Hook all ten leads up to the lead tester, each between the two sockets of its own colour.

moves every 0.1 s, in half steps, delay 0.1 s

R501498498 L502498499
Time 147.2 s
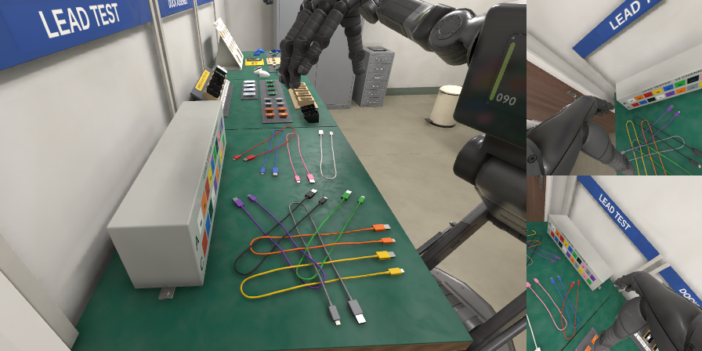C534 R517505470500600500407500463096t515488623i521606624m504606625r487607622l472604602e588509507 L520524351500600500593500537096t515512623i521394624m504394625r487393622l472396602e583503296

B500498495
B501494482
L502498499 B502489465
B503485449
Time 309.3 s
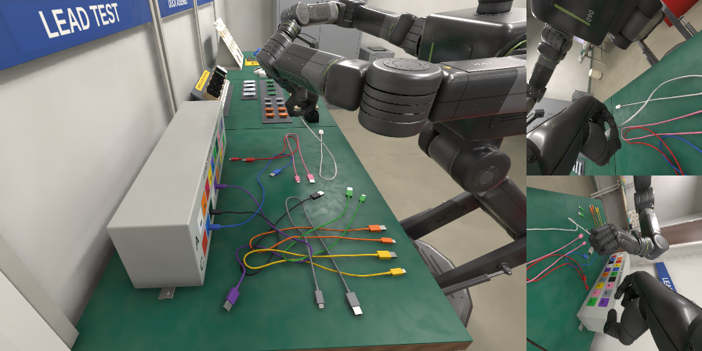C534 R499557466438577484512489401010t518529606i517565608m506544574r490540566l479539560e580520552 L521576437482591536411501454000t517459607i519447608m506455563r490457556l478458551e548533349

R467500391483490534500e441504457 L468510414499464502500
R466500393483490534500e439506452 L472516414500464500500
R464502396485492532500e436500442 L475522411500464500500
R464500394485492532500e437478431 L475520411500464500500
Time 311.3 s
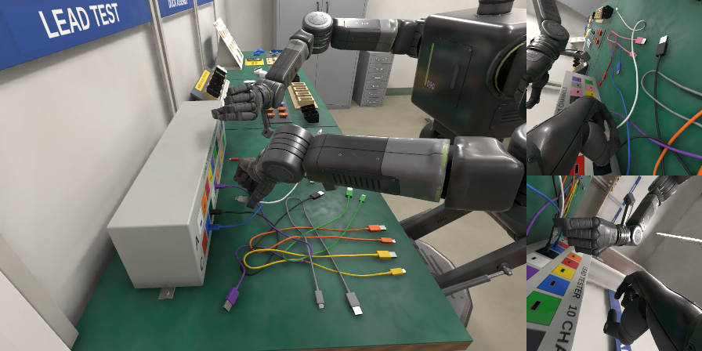C534 R472556389413499452547477415010t518529606i517565608m506544574r490540566l479539560e541530494 L488599369455589499503500400000t517459607i519447608m506455563r490457556l478458551e575540308

L489508518499498504500
hold
L501496504i503514490
hold
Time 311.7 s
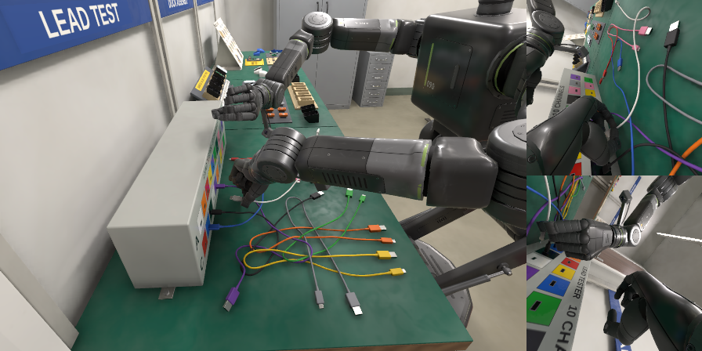C534 R472556389413499452547477415010t518529606i517565608m506544574r490540566l479539560e541530494 L485600372453588498504500400000t517459607i519447608m506455563r490457556l478458551e572541311

Li503515490
hold
L502498501
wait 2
R502498506 L501498504
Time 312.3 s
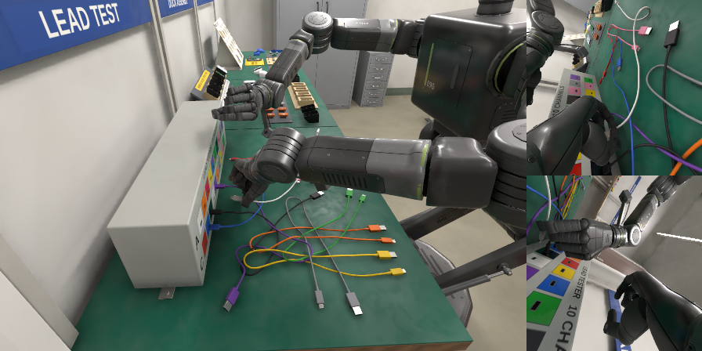C534 R472556389413499452547477415010t518529606i517565608m506544574r490540566l479539560e541530494 L485601372453588498504500400000t517459607i519447608m506455563r490457556l478458551e572541311

hold
hold
L503496503
Lt502484489
hold
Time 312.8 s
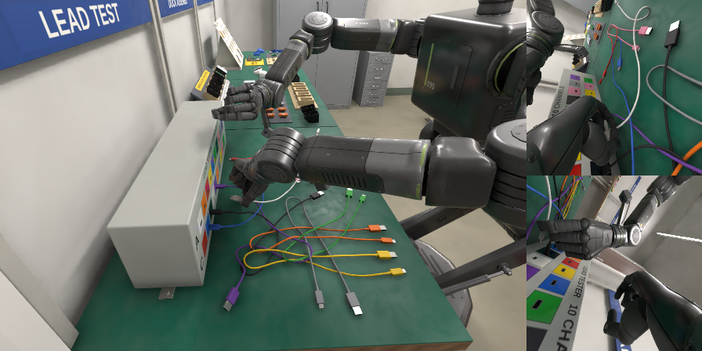C534 R472556389413499451547477415010t518529606i517565608m506544574r490540566l479539560e541530495 L485601373453588498504500400000t517459607i519447608m506455563r490457556l478458551e572541311

hold
L481498499501498502500
L461498497501496502500
L458500498501494502500
L466498498499496502500
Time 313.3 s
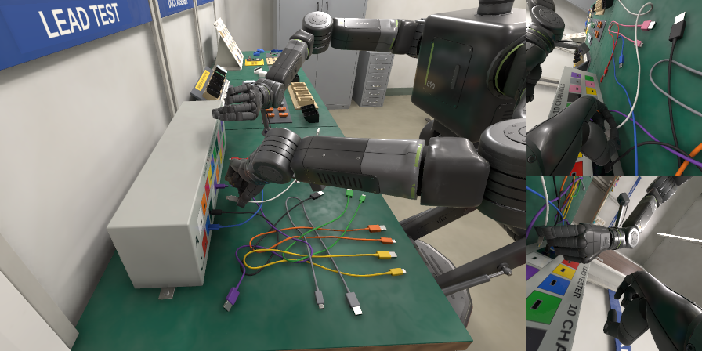C534 R472556389413499452547477415010t518529606i517565608m506544574r490540566l479539560e541530495 L482601372452588498505501400000t517459607i519447608m506455563r490457556l478458551e570542313

L480498498499498502500
L490496501
L494498502
L494498502
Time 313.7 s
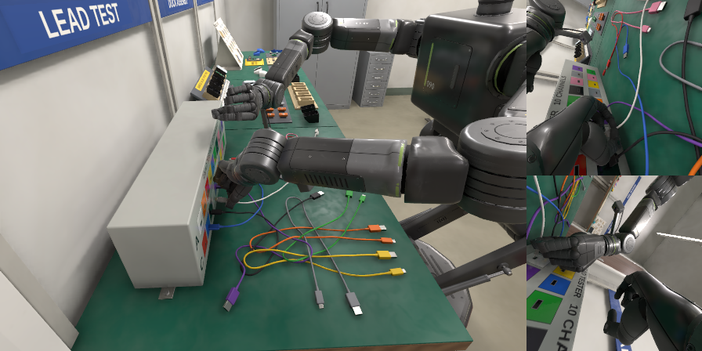C534 R472556389413499452547477415010t518529606i517565608m506544574r490540566l479539560e541530495 L477601372451587497507500400000t517459607i519447608m506455563r490457556l478458551e567542316

hold
Lt503482487i504516488
Lt503479485i504519486
Lt504477482i505521483
